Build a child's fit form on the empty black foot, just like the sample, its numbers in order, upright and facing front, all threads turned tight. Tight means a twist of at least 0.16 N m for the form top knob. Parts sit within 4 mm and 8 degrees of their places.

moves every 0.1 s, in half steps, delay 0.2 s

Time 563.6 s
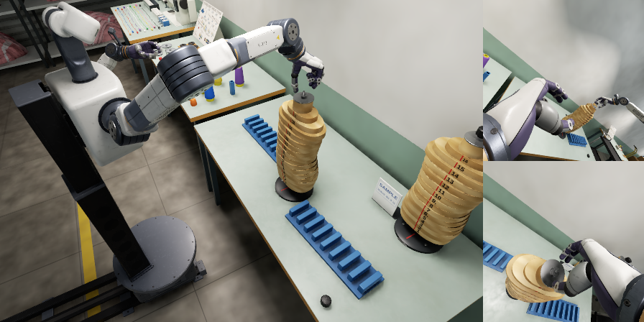C544 R547626466499600499591501542049t515515625i524579625m506579625r490540566l479539560e468577396 L395635570565499424424508435045t515483625i523424626m506423625r490460566l479461559e288686555

R514518441500518497500
R519536423502520499500e487510465
R520552414500520500500
R518560411499520498500
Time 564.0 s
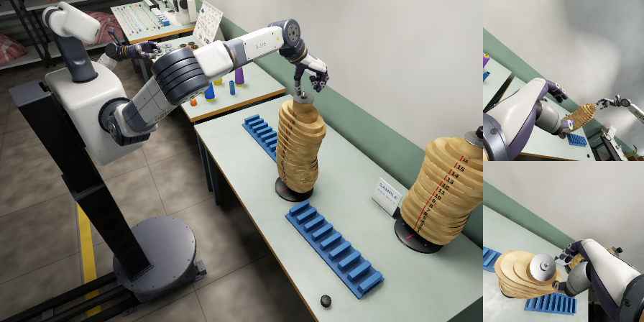C544 R550629454501600500595499530049t515515625i524579625m506579625r490540566l479539560e466577390 L395635570565499424424508435045t515483625i523424626m506423625r490460566l479461559e288686555

R516564412499518498500
R514564414499518498500
R513568415500518500500e490520465
R510568417500518500500
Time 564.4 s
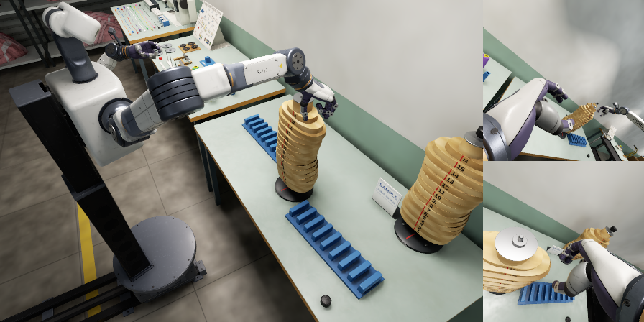C544 R554642435501600500599499516049t515515625i524579625m506579625r490540566l479539560e464583381 L395635570565499424424508435045t515483625i523424626m506423625r490460566l479461559e288686555

R508572415499520498500
R505572418499520498500
R505572418500520500500
R504570419500520500500e497514485
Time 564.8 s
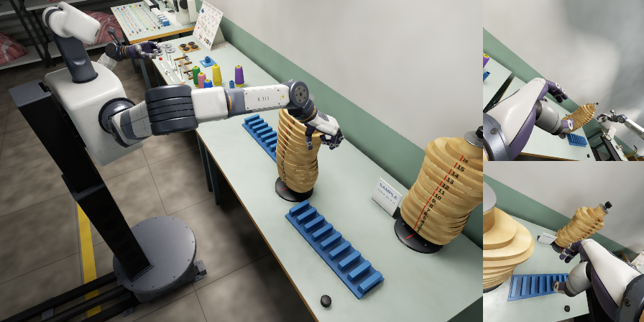C544 R555658417502600500600498502049t515515625i524579625m506579625r490540566l479539560e462588374 L395635570565499424424508435045t515483625i523424626m506423625r490460566l479461559e288686555

R501572418500520500500e500512490
R501572418500520500500
R500574417498522501500
R500572417498522501500
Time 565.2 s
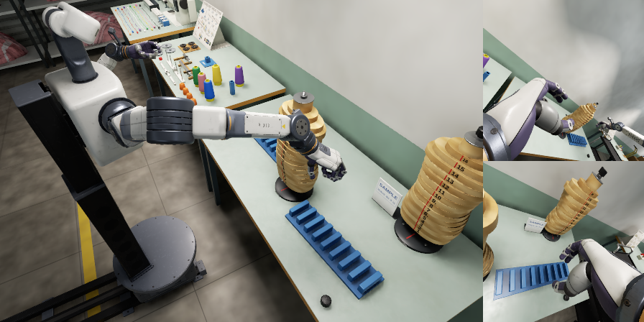C544 R556673399502600500599498487049t515515625i524579625m506579625r490540566l479539560e462591371 L395635570565499424424508435045t515483625i523424626m506423625r490460566l479461559e288686555

R499572420500520500500
R499574420500520500500
R499572420498520501500e515534494
R498574418498520501500e517536496
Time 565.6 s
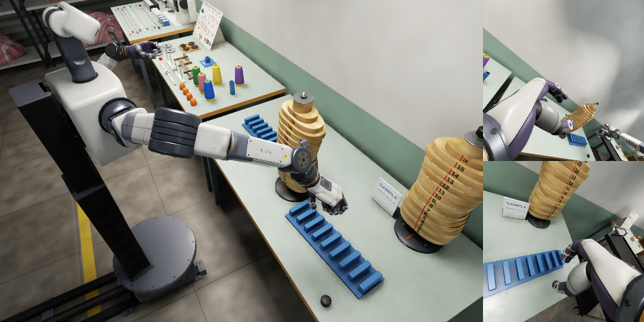C544 R556689382501600500596499472049t515515625i524579625m506579625r490540566l479539560e463598368 L395635570565499424424508435045t515483625i523424626m506423625r490460566l479461559e288686555

R499574420500518500500
R502574420500518500500
R503576422500518500500
R503578424500516500500
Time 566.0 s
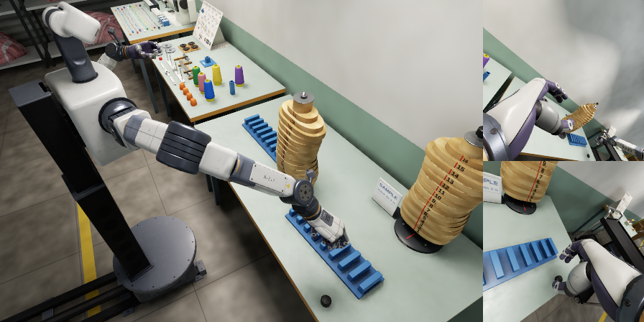C544 R555705364500600500591500458049t515515625i524579625m506579625r490540566l479539560e467608366 L395635570565499424424508435045t515483625i523424626m506423625r490460566l479461559e288686555

R503580429497516500500
R504584433497516500500
R505582445500512500500
R504576458500510500500
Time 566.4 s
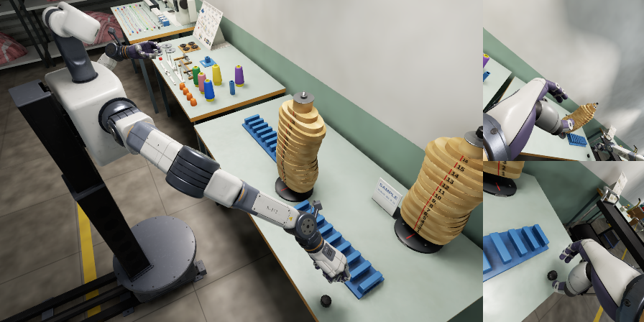C544 R556723348500600500585500448049t515515625i524579625m506579625r490540566l479539560e469625364 L395635570565499424424508435045t515483625i523424626m506423625r490460566l479461559e288686555

R504560475499506498500
R502542489499504498500
R500522497
R500508500
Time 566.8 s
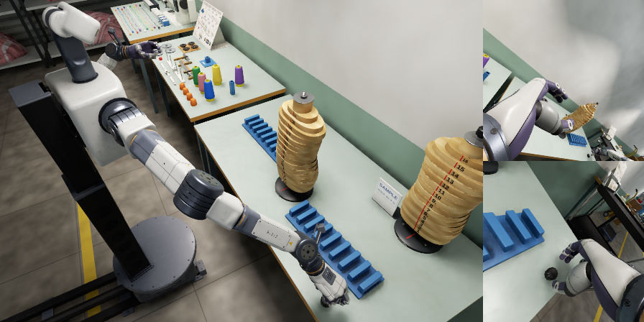C544 R557736342500600500582500443049t515515625i524579625m506579625r490540566l479539560e469641364 L395635569565499424424508435045t515483625i523424626m506423625r490460566l479461559e288686555

hold
hold
hold
hold
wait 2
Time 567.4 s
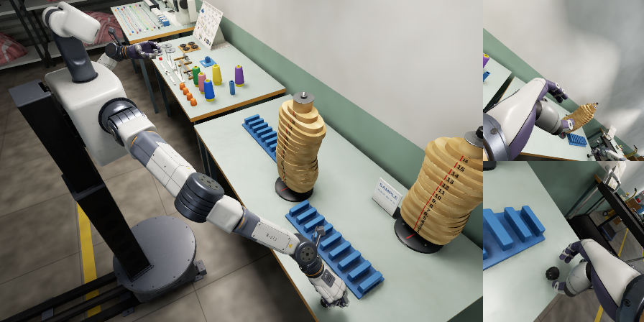C544 R557738342500600500582500443049t515515625i524579625m506579625r490540566l479539560e469642364 L395635570565499424424508435045t515483625i523424626m506423625r490460566l479461559e288686555

R499512498
R500526497
R499538498
R499542498
R500538500
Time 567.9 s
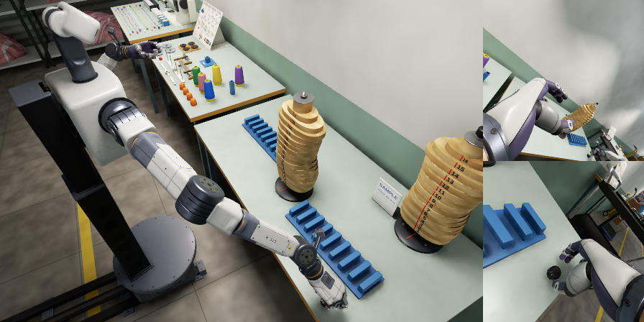C544 R557742342500600500582500443049t515515625i524579625m506579625r490540566l479539560e469647365 L395635570565499424424508435045t515483625i523424626m506423625r490460566l479461559e288686555

R500530500
R500514500
hold
R500500500
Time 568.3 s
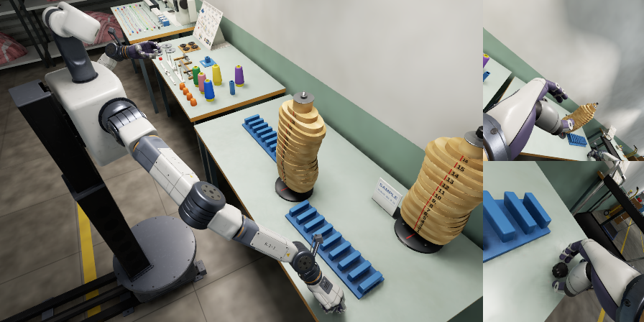C544 R556748342500600500582500443049t515515625i524579625m506579625r490540566l479539560e468654367 L395635570565499424424508435045t515483625i523424626m506423625r490460566l479461559e288686555

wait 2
Rt500505500i500495500m500495500
hold
Rt500505500i500495500m500495500
Rt500505500i500495500m500495500
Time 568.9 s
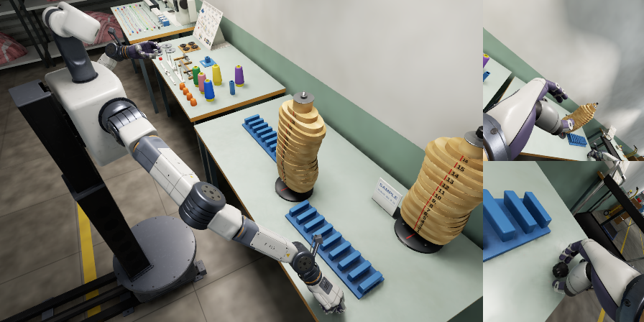C544 R557749342500600500582500443042t515518625i524575625m506575625r490540566l479539560e468654367 L395635570565499424424508435045t515483625i523424626m506423625r490460566l479461559e288686555

Rt500504500i500495500m500495500
Rt500505500i500495500m500495500
Rt500505500i500495500m500495500
Rt500502500i500495500m500495500
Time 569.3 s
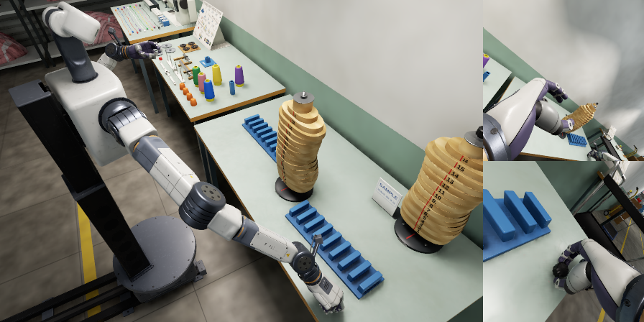C544 R557748342500600500582500443031t515523625i524569625m506569625r490540566l479539560e468654367 L395635570565499424424508435045t515483625i523424626m506423625r490460566l479461559e288686555

Rt501505499i500498499m500498499
Rt501514497i499495499m500496498r500501498l500500498
Rt502522494i499492498m500492497r500500497l500500497
Rt502523493i499490497m500490496r500500497l501500497
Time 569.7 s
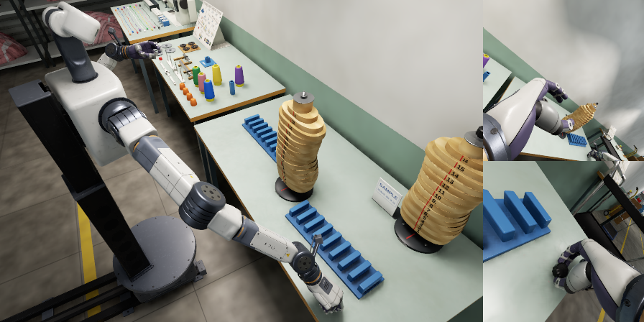C544 R557748342500600500582500443028t515525625i524567625m506567625r490540566l479539559e468654367 L395635570565499424424508435045t515483625i523424626m506423625r490460566l479461559e288686555

Rt502522493i498487496m499488496r500500497l501501497
Rr500500497
Rr500500497l500500498
Rm500489496r500500497l500500498
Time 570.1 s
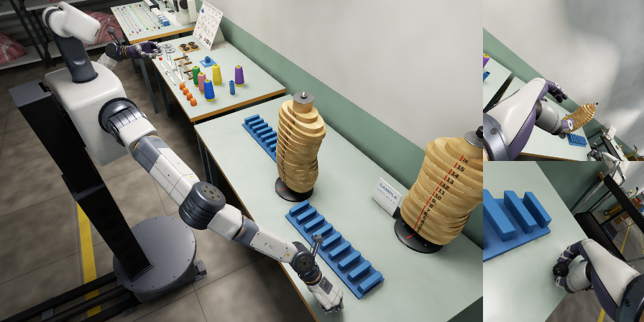C544 R556748342500600500582500443026t515526624i524567625m506567625r490540561l479540555e468654367 L395635570565499424424508435045t515483625i523424626m506423625r490460566l479461559e288686555

hold
Rr499501497l500501498
R500494500
R500482500
R500468500r500501499l500501499
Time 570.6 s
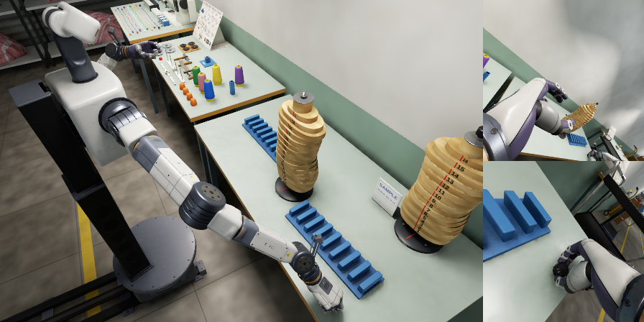C544 R556748342500600500582500443026t515526624i524567625m506567625r490541558l479541553e468654367 L395635570565499424424508435045t515483625i523424626m506423625r490460566l479461559e288686555

R500458500500496500500
R501448504500488500500
R501438512500480500500r500502499
R502426523501472502500
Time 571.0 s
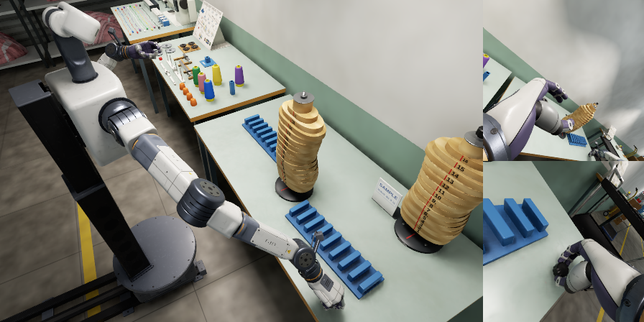C544 R557741342500600500583500445026t515526624i524567625m506567625r490542557l478542551e468644364 L395635570565499424424508435045t515483625i523424626m506423625r490460566l479461559e288686555

R503416542503466500500
R504408561502462499500
R503402574500458500500
R503402584503458500500
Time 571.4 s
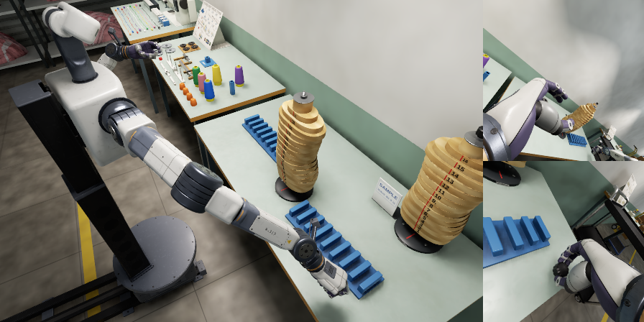C544 R557725349501600501593500465026t515526624i524567625m506567625r490543556l478542551e469624364 L395635569565499424424508435045t515483625i523424626m506423625r490460566l479461559e288686555

R503406591503458500500
R504410595501458502500
R505412597500458500500
R506412599500458500500
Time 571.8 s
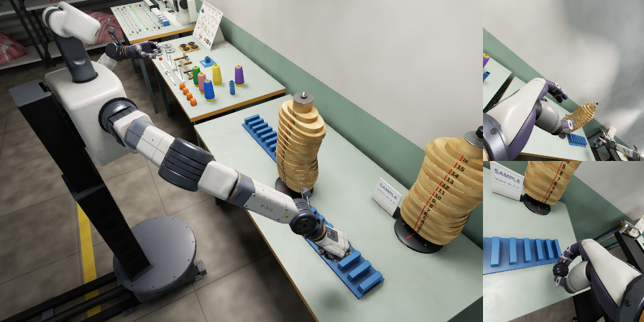C544 R558704367501600501600500495026t515526624i524567625m506567625r490543556l478542551e464611363 L395635570565499424424508435045t515483625i523424626m506423625r490460566l479461559e288686555

R506412599500458500500
R505412597500458500500
R504412598500460500500e506508501
R504412598498460501500e517516507
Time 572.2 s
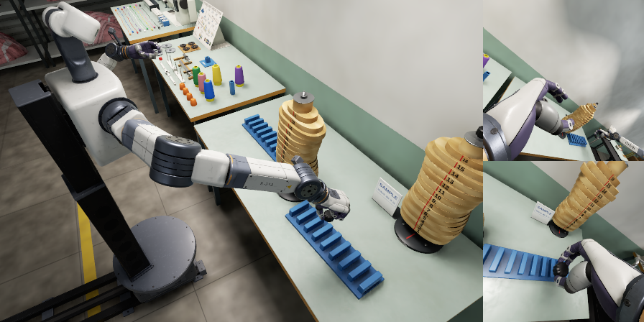C544 R559685387501600500597500526026t515526624i524567625m506567625r490543556l478542551e461609361 L395635570565499424424508435045t515483625i523424626m506423625r490460566l479461559e288686555

R505414597498458501500e526526513
R505416590500460500500e531512522
R504420585501462502500e534492534
R503420584500464500500e534470544
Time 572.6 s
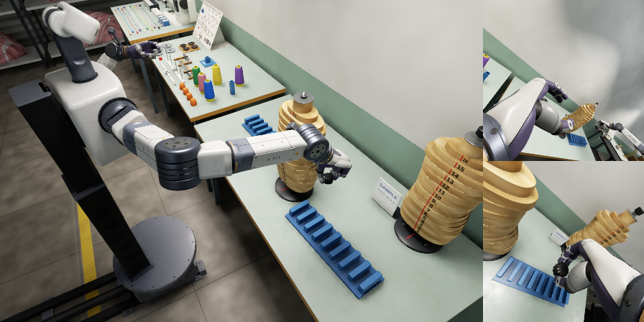C544 R560666409500600498584500554026t515526624i524567625m506567625r490543556l478542551e466612364 L395635570565499424424508435045t515483625i523424626m506423625r490460566l479461559e288686555

R503414591500462500500e536456558
R504410598500460500500
R500414600500458500500
R497418603503458500500
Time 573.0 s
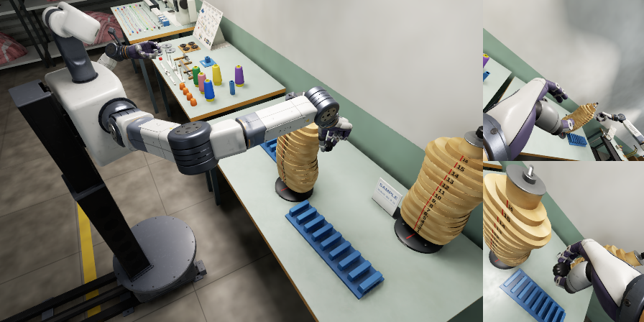C544 R561648427500600498566502575026t515526624i524567625m506567625r490543556l478542551e474603377 L395635569565499424424508435045t515483625i523424626m506423625r490460566l479461559e288686555

R492422602503458500500
R488430600503458500500
R481444594503460500500
R476462583501464502500e521500564
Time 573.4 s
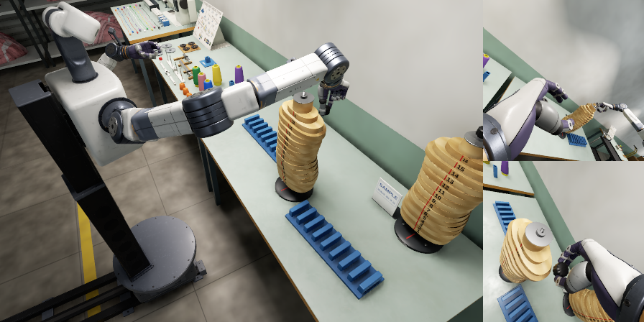C544 R560631449501600498539501592026t515526624i524567625m506567625r490543556l478542551e481594395 L395635569565499424424508435045t515483625i523424626m506423625r490460566l479461559e288686555

R470480565501472502500e515506538
R474494546501478502500
R476498529500484500500
R484502516500492500500
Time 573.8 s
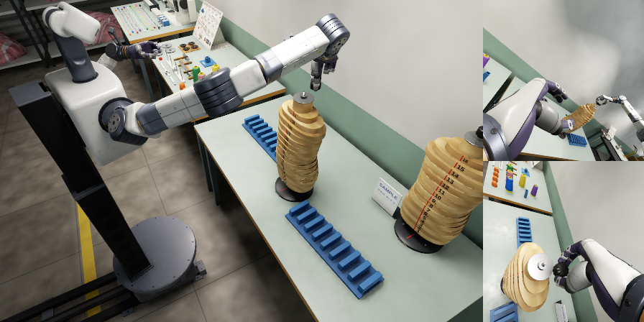C544 R554624466500600499515501599026t515526624i524567625m506567625r490543556l478542551e484594406 L395635570565499424424508435045t515483625i523424626m506423625r490460566l479461559e288686555

R493502507
hold
hold
hold
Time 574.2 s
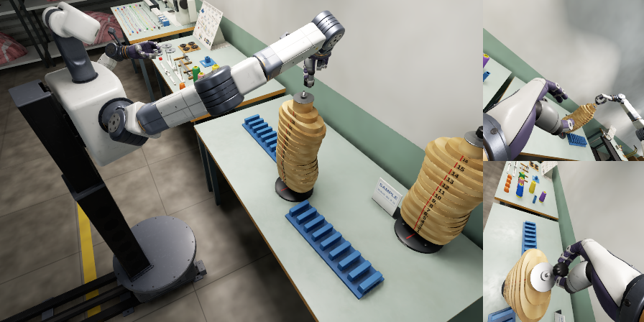C544 R551624469500600499509501600026t515526624i524567625m506567625r490543556l478542551e484594406 L395635570565499424424508435045t515483625i523424626m506423625r490460566l479461559e288686555

hold
hold
Rt501522494
hold
hold
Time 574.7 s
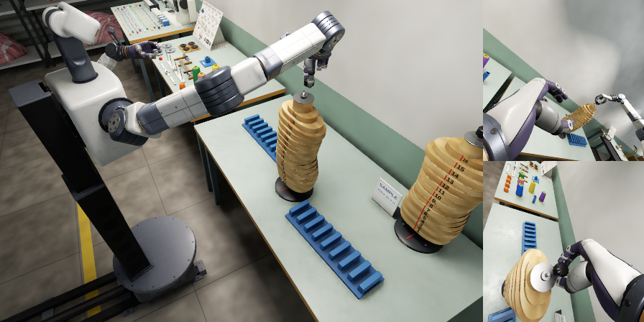C544 R551624469500600499509501600026t515526624i524567625m506567625r490543556l478542551e484594406 L395635570565499424424508435045t515483625i523424626m506423625r490460566l479461559e288686555

R491500494
R485500489502500499500
R482502486
R485504486
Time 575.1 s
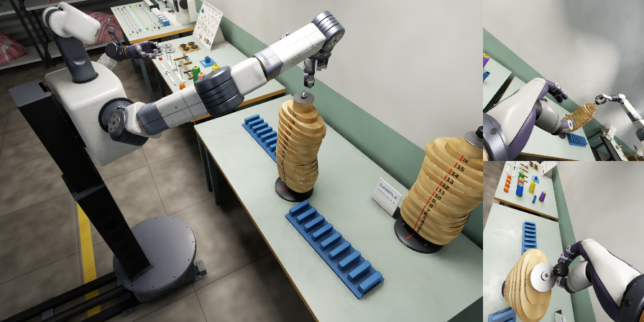C544 R550624469500600500509500600026t514526625i524566625m506567625r490543556l478542551e483594403 L395635570565499424424508435045t515483625i523424626m506423625r490460566l479461559e288686555

R491506491
R495508496
R497510500
R499508498
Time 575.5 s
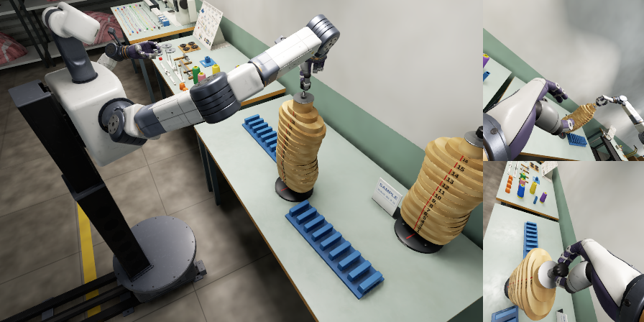C544 R548625466501600500509500600026t514526625i524566625m506567625r490543556l478542551e482594398 L395635569565499424424508435045t515483625i523424626m506423625r490460566l479461559e288686555

R500508500
R500510500
R500510500
R500508500
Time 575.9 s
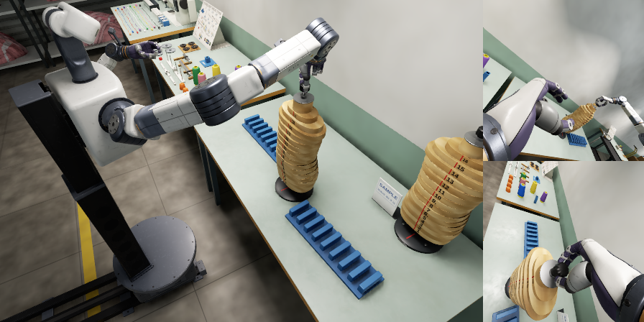C544 R547627466500600500509500600026t514526625i524566625m506567625r490543556l478542551e482595398 L395635569565499424424508435045t515483625i523424626m506423625r490460566l479461559e288686555

hold
R500502500t503522493
hold
hold
